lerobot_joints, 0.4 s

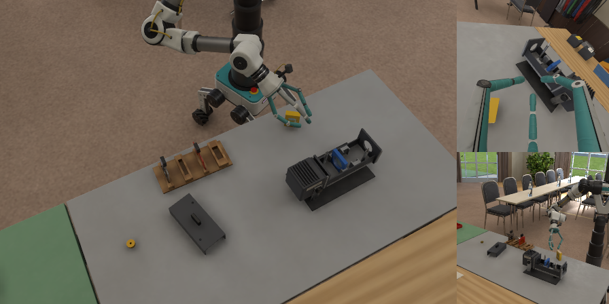R joints -14 45 3 124 32 -49 104, 575 -389 137, 80 14 -58, 18 -98 2, 43, tips 0 -28 200, 24 13 200, -24 14 200. Torso joints 424. Base. Camera 959 -1159 1291, -36 38 -85, 75 66 -3
{"j1.pos": -14.2, "j2.pos": 44.8, "j3.pos": 3.1, "j4.pos": 124.3, "j5.pos": 31.9, "j6.pos": -49.0, "j7.pos": 104.4, "grip.pos": 24, "thumb_x.pos": 0.0, "thumb_y.pos": -27.7, "thumb_z.pos": 199.6, "index_x.pos": 24.0, "index_y.pos": 13.4, "index_z.pos": 199.6, "middle_x.pos": -24.1, "middle_y.pos": 14.0, "middle_z.pos": 199.8, "t1.pos": 424.2, "forward.pos": 0.0, "left.pos": 0.0, "turn_left.pos": 0.0}

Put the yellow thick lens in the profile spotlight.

{"j1.pos": -37.4, "j2.pos": 56.6, "j3.pos": 16.2, "j4.pos": 129.0, "j5.pos": 57.9, "j6.pos": -33.8, "j7.pos": 84.0, "grip.pos": 27, "thumb_x.pos": 0.0, "thumb_y.pos": -30.0, "thumb_z.pos": 199.6, "index_x.pos": 26.0, "index_y.pos": 15.4, "index_z.pos": 199.6, "middle_x.pos": -26.1, "middle_y.pos": 15.0, "middle_z.pos": 199.8, "t1.pos": 424.2, "forward.pos": 0.0, "left.pos": 0.1, "turn_left.pos": 0.0}
